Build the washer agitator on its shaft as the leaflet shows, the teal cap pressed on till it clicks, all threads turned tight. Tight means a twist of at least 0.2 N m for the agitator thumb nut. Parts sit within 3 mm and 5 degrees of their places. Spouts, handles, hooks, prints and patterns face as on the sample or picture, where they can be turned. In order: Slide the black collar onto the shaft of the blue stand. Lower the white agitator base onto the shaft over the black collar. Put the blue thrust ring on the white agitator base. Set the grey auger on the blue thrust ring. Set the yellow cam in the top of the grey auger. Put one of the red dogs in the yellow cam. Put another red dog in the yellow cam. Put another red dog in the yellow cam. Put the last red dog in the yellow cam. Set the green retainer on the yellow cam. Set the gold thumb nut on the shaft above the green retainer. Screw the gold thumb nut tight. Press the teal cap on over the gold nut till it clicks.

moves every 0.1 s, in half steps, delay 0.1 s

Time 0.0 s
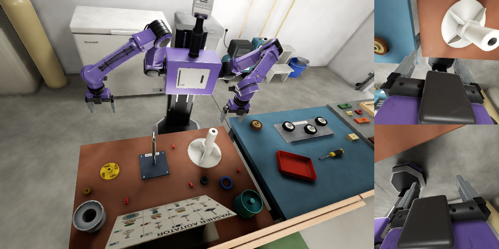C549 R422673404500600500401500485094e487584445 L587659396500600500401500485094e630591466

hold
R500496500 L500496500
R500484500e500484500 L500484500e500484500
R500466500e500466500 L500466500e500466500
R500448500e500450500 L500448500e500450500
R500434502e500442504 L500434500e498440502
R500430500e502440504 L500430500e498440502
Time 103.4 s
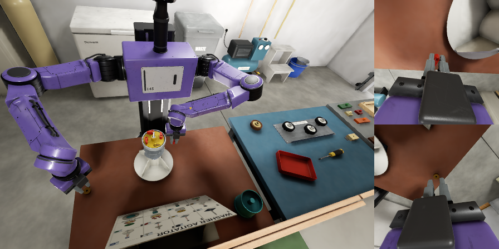C549 R437666303500600500451500413017e383608368 L516690378500600500401500488014e591605397

L488396481500554500500e497462512
L488396481500554500500e497464512
L490396483500554498500e496466509
L490396481500552498500e494468509
L490398483500552500500e492468508
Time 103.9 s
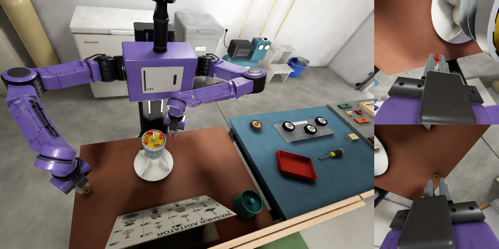C549 R437666303500600500451500413017e383608368 L514671374500600500402500520014e592597400

L488400481500552500500e488472505
L487402478500554500500e485472503
L484406472500554500500e479478495
L479412466500554500500e472482489
L475422457500552500500e463488481
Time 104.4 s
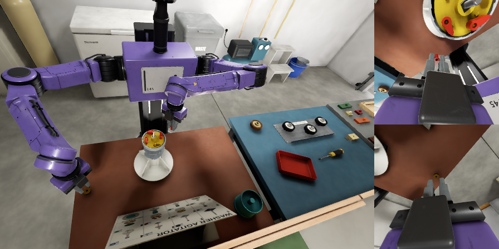C549 R437666303500600500451500413017e383608368 L511650370500600500418500557014e590592401

L469430449500552500500e457494475
L463440438500552500500
L459450431500554500500
L457458424500554500500
L453462421500552500500
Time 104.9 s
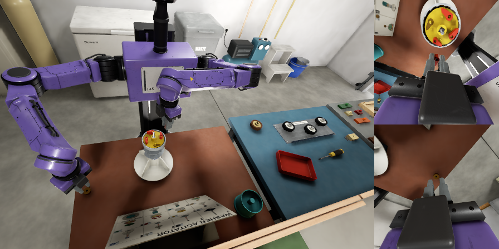C549 R437666303500600500451500413017e383608368 L505637359500600500443500582014e581590396

L453472421498550500500e422518463
L458484426498544500500e428524466
L469514447498532500500e451534472
L483542467e478542478
L493560486498508501500
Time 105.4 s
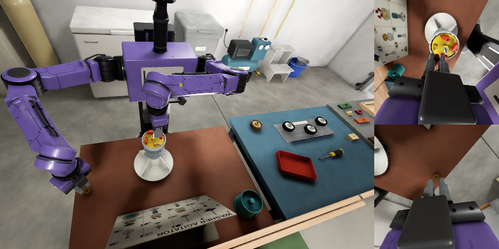C549 R437666303500600500451500413017e383608368 L497633346500600501468499595014e567593389

L497560495
L500544500
L500526500500500500500
L500512500
hold
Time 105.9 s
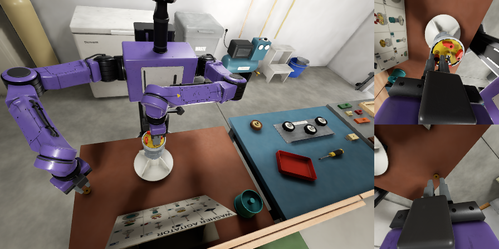C549 R437666303500600500451500413017e383608368 L496643344500600500472500596014e567600387

hold
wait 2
L500510502
L500518502
L500526500
L500524500
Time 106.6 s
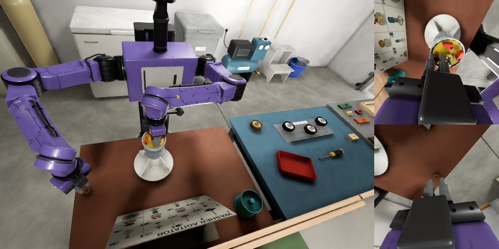C549 R437666303500600500451500413017e383608368 L496645344500600500472500596014e567601387

L502518500
hold
hold
hold
L500500500
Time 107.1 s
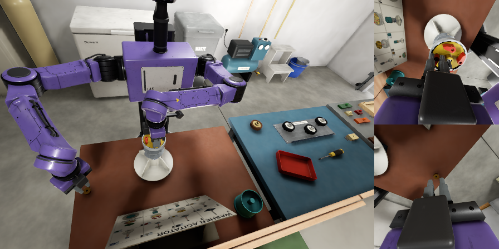C549 R437666303500600500451500413017e383608368 L496648344500600500472500596014e568602387

hold
L500500500500500500503
hold
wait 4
L500474500e496490501
L502450500e495476505
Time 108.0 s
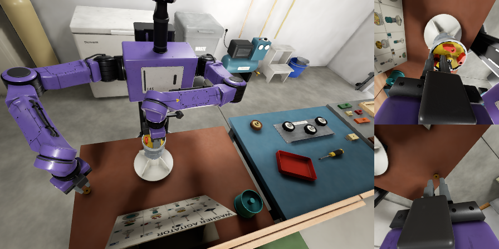C549 R437666303500600500451500413017e383608368 L496648344500600500472500596017e568602387

L515430499500496500500e502464511
L535432500500494500500
L568464498500488500500
L599504497500482500500e578504527
L620538496500478500500e595526531
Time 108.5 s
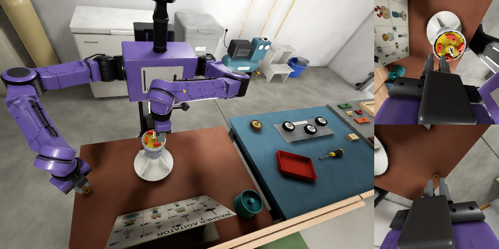C549 R436666303500600500451500413017e383608368 L502638344500600500468500595017e570597389

L631554494500478500500e600536536
L633558495500478500500e599540542
L632560497500478498500e594542547
L632560497500476498500e587546550
L633560495500476498500e582544554
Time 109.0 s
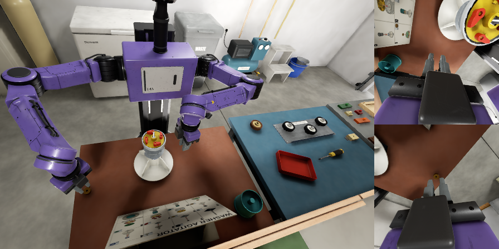C549 R437666303500600500451500413017e383608368 L527648343500600500454500589017e589603396

L633560495500476500500e575542557
L633560495500476500500e567538557
L632558497500478500500e559540555
L628556498500478498500e551536553
L610548497500482498500e540530547
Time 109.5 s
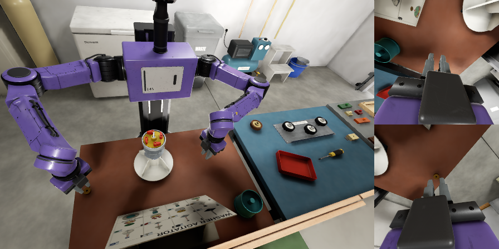C549 R437666303500600500451500413017e382608368 L553660342500600500441500580017e603611407

L587538498500484498500e528522536
L554524498
hold
L510504500500498500500
hold
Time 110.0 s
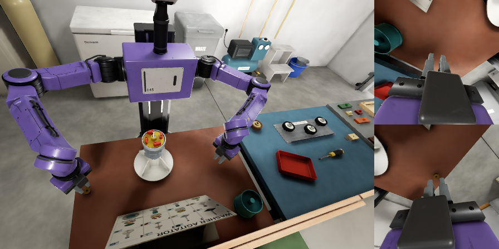C549 R437666303500600500451500413017e383609368 L566666341500600500434500575017e609616413

hold
hold
B501500500
B510500500
B523500500
B534500500
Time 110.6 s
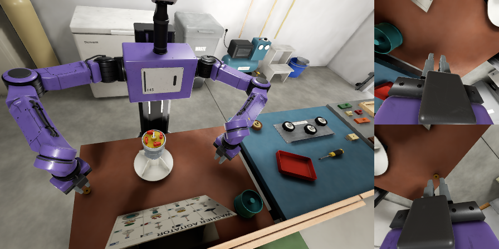C549 R437666303500600500451500413017e383609367 L567665341500600500434500575017e610616412

B535500501
B524500501
hold
hold
hold
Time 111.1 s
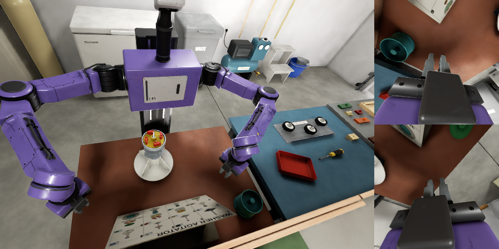C549 R441667288500600501452501413017e387609354 L571667326500600501434499575017e613616400

hold
hold
hold
hold
hold
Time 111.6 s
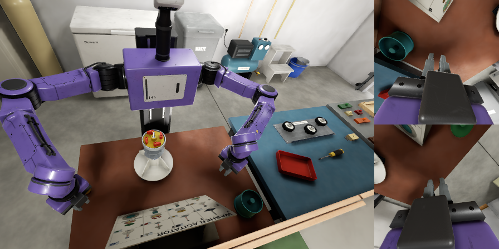C549 R441667290500600500452500413017e386609354 L571666328500600500434500575017e613616400

hold
hold
hold
L500500500
hold
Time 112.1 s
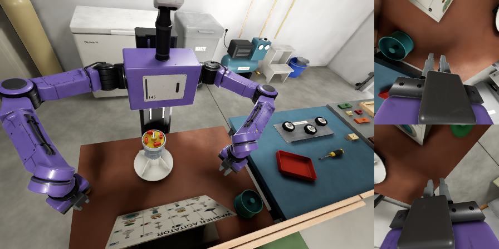C549 R441666290500600500451500413017e386609354 L571666328500600500434500575017e613616400

R500502498500500500527
R507514479499504498500 L500500500
R514528458496508493500
R525548430492514490500
R532562409489518485500
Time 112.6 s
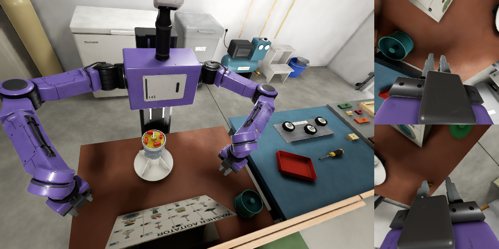C549 R441668288501600499450500413044e388609353 L571666328500600500434500575017e613616400

R536572393487520485500
R537576388486520482500e566538450
R538578384486522482500e573546452
R538578386484522482500e577552455
R536578391485522484500
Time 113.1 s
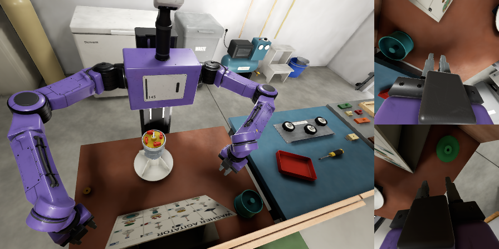C549 R448681269511599492440500420044e399614344 L571666328500600500434500575017e613616400

R532578403485518486500
R523572429490514489500
R515562456
R507542479495504497500
hold
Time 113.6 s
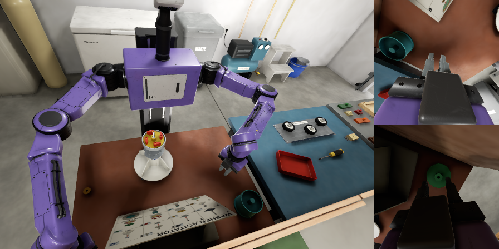C549 R454695252518597484431501428044e415624337 L571666328500600500434500575017e613616400

R501510496
hold
hold
R500502500
hold
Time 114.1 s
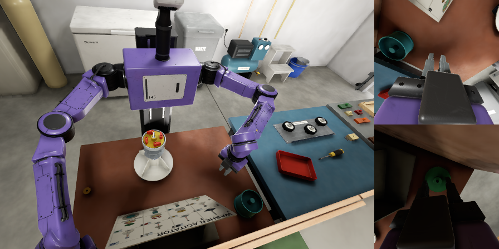C549 R454698250519597482431500428044e416626337 L571666328500600500434500575017e613616400

hold
R498516500
R498532500
R498544500
R498544500
R498532500
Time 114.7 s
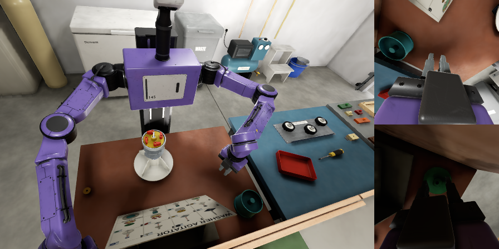C549 R454703250518597482431500428044e417627337 L571666328500600500434500575017e613616400

hold
hold
hold
hold
R500500500500500500479
hold
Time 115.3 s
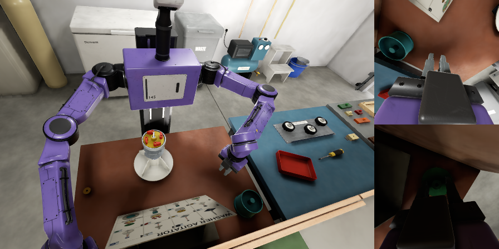C549 R454706250518597482431500428044e418629337 L571666328500600500434500575017e613616400

hold
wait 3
R501474504
R500448510
R494416532e432454517
R490402557
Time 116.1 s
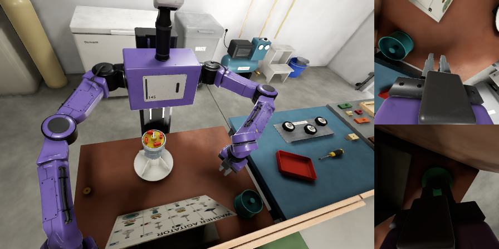C549 R454703251519597482430500428024e417628337 L571666328500600500434500575017e613616400

R487392579
R484390593
R484390599
R484390601
R484392601e419468563
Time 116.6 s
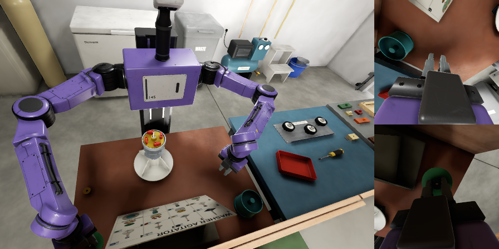C549 R452686262518596481430499428024e398616345 L571666328500600500434500575017e613616400

R484392601
R484392601
R484390601
R484390601
R484392601
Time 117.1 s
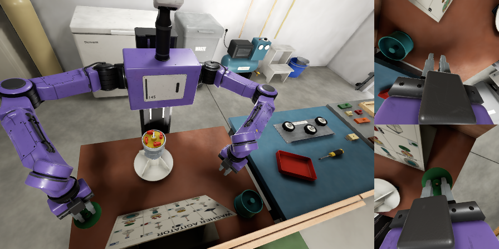C549 R448662283519596481430499428024e383610357 L571666328500600500434500575017e613616400

R486392602
R494396603
R507402607
R525412611
R549426613
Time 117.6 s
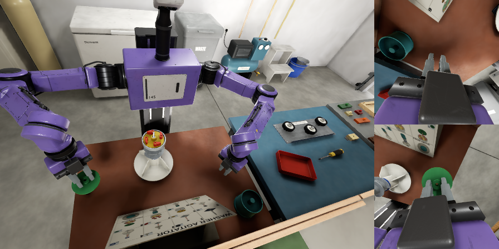C549 R446644301519596481430499428024e375609368 L571666328500600500434500575017e613616400

R570442611502500500500e507476496
R590462606
R603478601
R612490597
R617496594
